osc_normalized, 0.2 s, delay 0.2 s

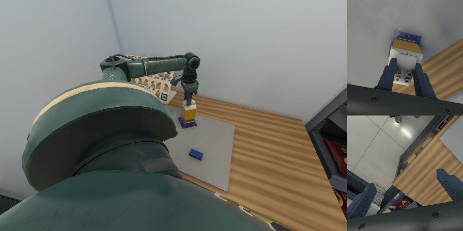R 346 -103 388, 0 0 -100, 0 100 0, 110. L 401 499 175, 0 0 -100, 25 97 0, 30. Base. Head 60 43. Camera 70 71 573, 36 63 -69, 87 -50 0

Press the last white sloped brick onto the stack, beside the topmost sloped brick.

[0.000, 0.000, 0.000, 0.000, 0.000, 0.000, -1.00, 0.000, 0.000, 0.020, 0.011, 0.005, 0.002, 0.99, 0.000, 0.000, 0.000, 0.000, 0.000]
